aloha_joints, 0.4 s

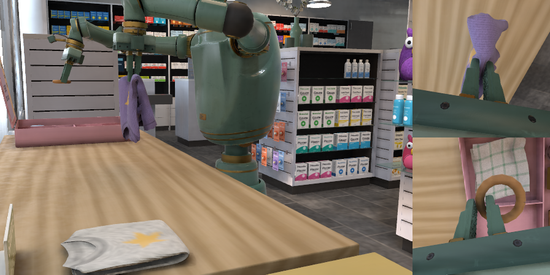R joints 101 34 -84 77 109 -99 70, 644 -207 244, 33 3 -94, 8 -100 -1, 15. L joints 103 55 -82 100 135 -122 -3, 505 302 256, 6 0 -100, -100 0 -6, 8. Torso joints 307. Base. Camera 806 1463 267, -41 -90 -15, -91 41 1
[1.799, 0.966, -1.435, 1.739, 2.351, -2.134, -0.057, 0.07, 1.763, 0.587, -1.467, 1.350, 1.900, -1.726, 1.218, 0.13, 0.307, 0.000, 0.000, 0.000]

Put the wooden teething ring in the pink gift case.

[1.799, 0.968, -1.434, 1.742, 2.351, -2.134, -0.058, 0.06, 1.764, 0.587, -1.468, 1.353, 1.900, -1.727, 1.221, 0.00, 0.308, 0.000, -0.099, -0.004]
